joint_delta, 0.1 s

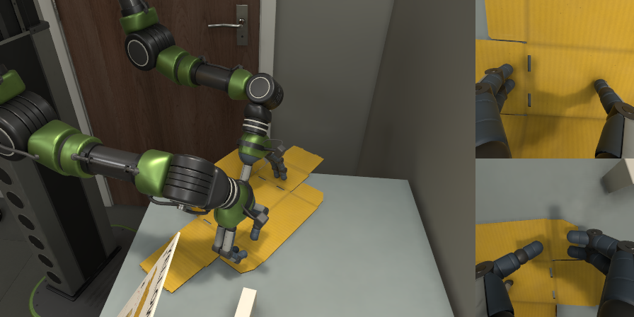R joints -4 13 78 42 -67 98, 611 -111 861, 23 3 -97, -28 -96 -10, 30, tips 0 -24 130, 12 23 130, -12 23 131. L joints -6 11 78 41 -85 71, 563 94 840, 25 -5 -97, -30 -95 -3, 115, tips 0 67 146, 12 -65 147, -12 -66 147. Torso joints 719. Base. Camera 818 -578 1476, -35 72 -61, 90 43 -1

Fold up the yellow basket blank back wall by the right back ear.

R540473515552488453501t500500500i500501501m500501500 L494500472483513481485t500486503i500500500m500520504 T499 B500500500
